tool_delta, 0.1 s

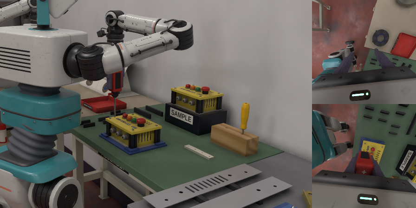R -151 364 1538, 0 100 0, 77 0 64, 42. L -509 318 1756, 0 100 0, 50 0 87, 84. Base. Camera 598, 1 27 96, 100 -3 0

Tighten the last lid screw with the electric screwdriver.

R453497499500499502490 L500500500500500500500 B500500500
